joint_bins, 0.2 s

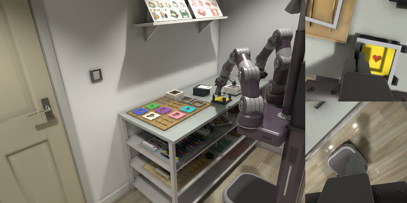R joints 43 -9 21 124 3 38 -16, 270 -373 914, 9 -5 -99, -48 -88 -1, 0. L joints -45 26 22 76 -21 45 62, 457 -126 894, 33 2 -94, 7 -100 0, 9. Torso joints 579. Base. Camera -347 1185 1445, 72 -58 -37, -65 -75 -8

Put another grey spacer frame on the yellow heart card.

128 128 128 128 128 128 128 0 123 139 125 118 128 132 133 21 128 128 128 128
